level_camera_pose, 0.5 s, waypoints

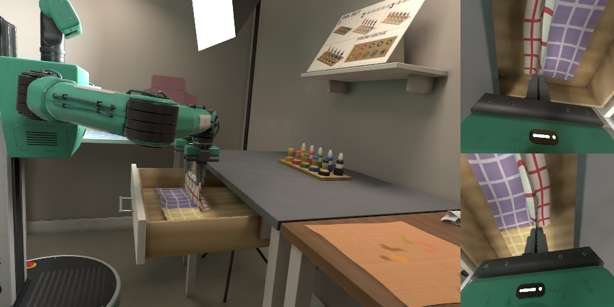R -82 268 973, 0 100 0, 94 0 33, 2. L -147 270 1145, 0 100 1, -95 0 -32, 2. Base. Camera 1040, 1 17 99, 100 -8 0
R480567493500600500594500533002 L463567536500600501405500468002 B500500500

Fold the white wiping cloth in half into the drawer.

R473572491500600500594500534000 L457572534499600500405500467002
